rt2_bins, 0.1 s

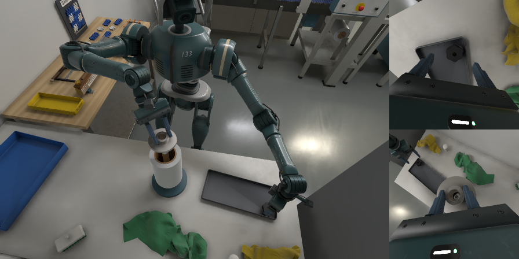R 499 90 373, 39 46 -80, 76 -65 0, 42. L 504 554 84, 1 0 -100, 90 -44 1, 92. Base. Camera 855 284 938, -59 -14 -80, -27 96 3

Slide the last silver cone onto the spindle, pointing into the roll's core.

0 128 128 128 128 128 128 180 128 128 128 128 128 128 42 128 128 128
